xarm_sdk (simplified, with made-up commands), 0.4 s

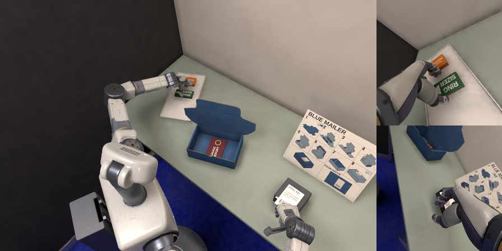R 525 -200 107, 0 -1 -100, 34 94 -1, 26, tips 15 26 125, 24 67 126, 6 68 125, -10 40 66, -21 39 59. L 470 707 46, 1 1 -100, -63 -78 -1, 64, tips 15 -8 125, 23 -88 126, 6 -87 125, -10 -40 66, -21 -39 59. Base. Camera 163 -459 1352, 14 57 -81, 91 -40 -12
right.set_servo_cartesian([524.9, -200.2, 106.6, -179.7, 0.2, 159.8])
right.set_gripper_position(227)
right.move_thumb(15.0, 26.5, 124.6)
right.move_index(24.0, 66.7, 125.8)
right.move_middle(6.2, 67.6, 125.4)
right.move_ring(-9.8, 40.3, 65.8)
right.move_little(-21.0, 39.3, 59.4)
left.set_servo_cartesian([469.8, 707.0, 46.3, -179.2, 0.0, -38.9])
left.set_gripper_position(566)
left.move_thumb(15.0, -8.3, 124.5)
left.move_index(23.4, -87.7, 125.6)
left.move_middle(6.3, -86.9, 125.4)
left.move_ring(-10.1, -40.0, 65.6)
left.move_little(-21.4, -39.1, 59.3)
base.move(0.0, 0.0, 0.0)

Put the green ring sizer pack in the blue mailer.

right.set_servo_cartesian([525.0, -200.1, 106.6, -179.7, 0.2, 159.8])
right.set_gripper_position(230)
right.move_thumb(15.1, 26.5, 124.8)
right.move_index(24.0, 67.3, 125.9)
right.move_middle(6.2, 67.7, 125.5)
right.move_ring(-9.9, 40.4, 65.1)
right.move_little(-21.4, 39.4, 58.7)
left.set_servo_cartesian([471.0, 706.6, 17.6, -179.0, 0.2, -38.7])
left.set_gripper_position(587)
left.move_thumb(14.9, -6.3, 124.5)
left.move_index(23.4, -87.4, 125.6)
left.move_middle(6.3, -87.9, 125.4)
left.move_ring(-10.1, -40.0, 66.6)
left.move_little(-20.6, -39.1, 59.5)
base.move(0.0, -0.1, 0.0)
